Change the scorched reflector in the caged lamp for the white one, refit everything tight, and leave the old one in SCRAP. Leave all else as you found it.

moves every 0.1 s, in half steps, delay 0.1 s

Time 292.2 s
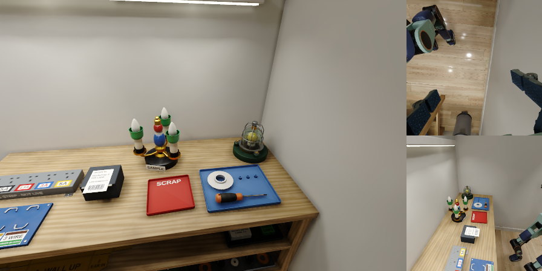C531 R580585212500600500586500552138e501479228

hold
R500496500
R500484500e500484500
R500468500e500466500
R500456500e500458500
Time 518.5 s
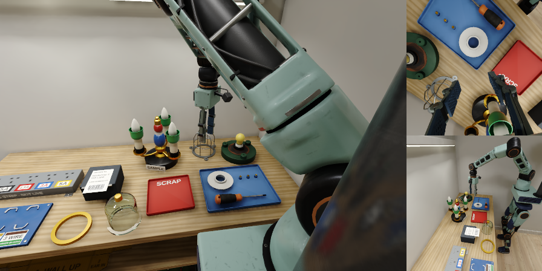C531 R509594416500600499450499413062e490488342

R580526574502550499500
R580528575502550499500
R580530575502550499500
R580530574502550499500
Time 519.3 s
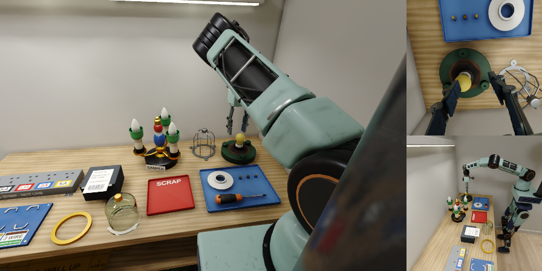C531 R542605446500600499406500467062e510511368

R516526517502512499500
R504520505502504499500
R499512503
hold
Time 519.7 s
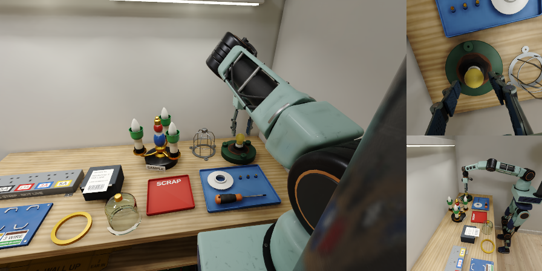C531 R546611451500600499403500478062e516518372

R500502500
hold
hold
hold
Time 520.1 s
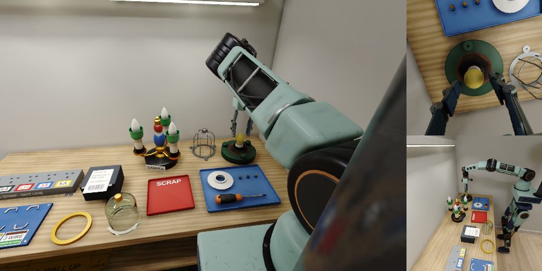C531 R546612451500600500403500477062e516518372

R500508500
R502518499
R502526499
R500528500
R500526500
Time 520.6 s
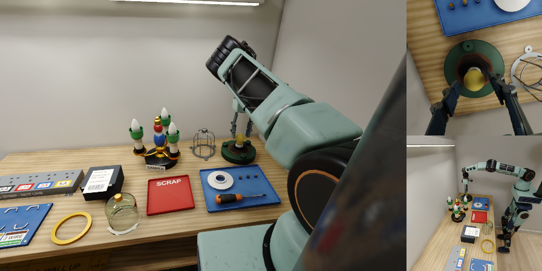C531 R546616451500600500403500477062e516521372

R500520500
R500510500
hold
hold
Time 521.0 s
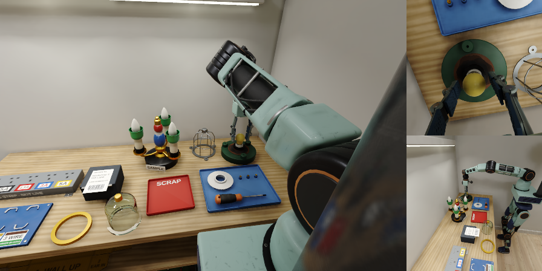C531 R546619451500600500403500477062e516522373

R500500500500500500478
hold
hold
hold
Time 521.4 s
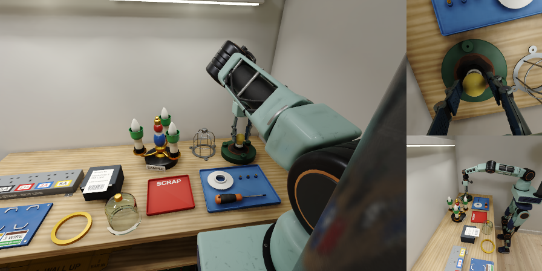C531 R546619451500600500403500477047e516522373

hold
hold
R500500500500500500496
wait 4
R500500500500452500500
R500500500500404500500
R500500500500388500500e505490498
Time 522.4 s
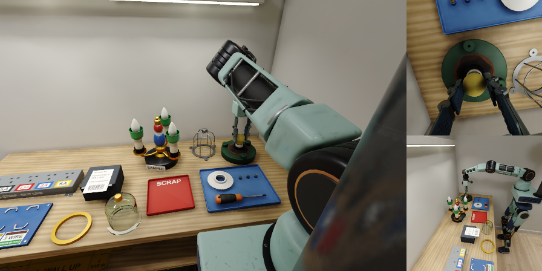C531 R546619451500600500411500454043e518521373

R500500500500388500500
R500500500500388500500
R500500500500386500500
R500500500500386500500
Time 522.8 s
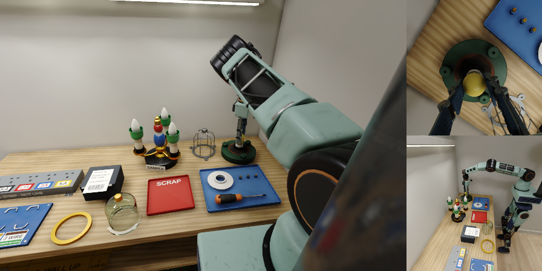C531 R547619451500600500466500406043e519519373

R500498500500386500500e512488501
R498498501501386502500
R498498501500388500500
R498498501500386500500
